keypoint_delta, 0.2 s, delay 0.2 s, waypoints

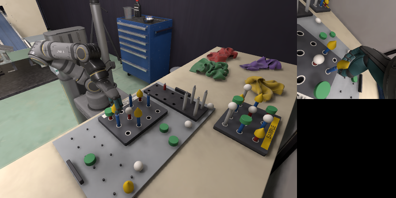R -130 382 439, 0 100 -1, 64 -1 -77, 27, tips 14 18 104, 20 57 106, 5 57 105. Base. Camera 514, -1 61 79, 100 1 0

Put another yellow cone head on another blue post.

R499503503508500489489501513t500506499i499495499m500499499 B500500500
